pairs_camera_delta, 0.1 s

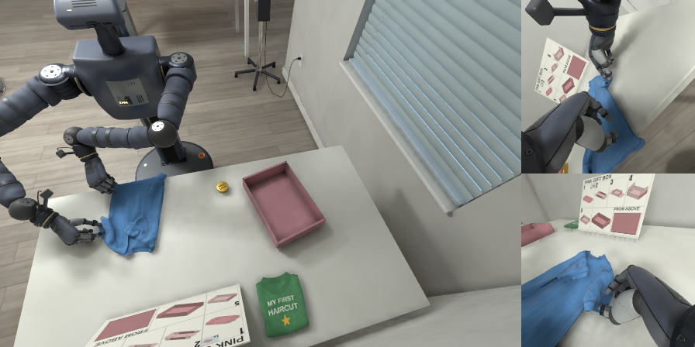R -597 206 879, 55 13 83, 52 72 -46, 9, tips 17 30 124, 15 64 125, 6 44 74, -10 40 66, -21 39 60. L -589 55 944, 33 48 81, -14 -83 55, 9, tips 14 -29 124, 15 -64 125, 7 -43 74, -10 -40 66, -22 -39 60. Base. Camera 1677, 5 -53 -85

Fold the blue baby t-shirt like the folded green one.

R: position x=+0 y=+1 z=+3 rotation rx=+0.0 ry=-0.1 rz=+0.0 grip=+1 thumb thumb_x=-4 thumb_y=+0 thumb_z=-1 index index_x=-1 index_y=+0 index_z=+0 middle middle_x=+0 middle_y=+0 middle_z=-1 ring ring_x=+0 ring_y=+0 ring_z=+0 little little_x=+0 little_y=+0 little_z=+0 | L: position x=+0 y=+0 z=+0 grip=+1 thumb thumb_x=+1 thumb_y=+1 thumb_z=+0 index index_x=+0 index_y=-1 index_z=+0 middle middle_x=+0 middle_y=+0 middle_z=+0 ring ring_x=+0 ring_y=+0 ring_z=+0 little little_x=+0 little_y=+0 little_z=+0 | base forward=+0 left=+0 turn_left=+0.0
